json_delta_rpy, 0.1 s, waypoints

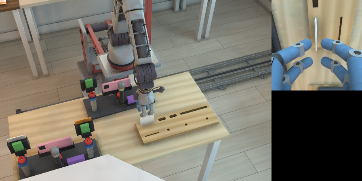R 810 -51 129, 0 0 -100, 100 -2 0, 14, tips 18 -15 146, 18 15 146, -18 15 146, -18 -15 146. Base. Camera 1684 -419 1311, -63 23 -74, 35 94 0

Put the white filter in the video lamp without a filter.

{"arm": {"position": {"x": 0.2, "y": 11.7, "z": -14.8}, "thumb": {"thumb_x": 0.7, "thumb_y": 0.3, "thumb_z": 0.1}, "index": {"index_x": 0.0, "index_y": -0.1, "index_z": -0.8}, "middle": {"middle_x": 0.0, "middle_y": 0.1, "middle_z": 0.0}, "ring": {"ring_x": 0.0, "ring_y": -0.2, "ring_z": 0.0}}, "base": {"forward": 0.0, "left": 0.4, "turn_left": 0.0}}
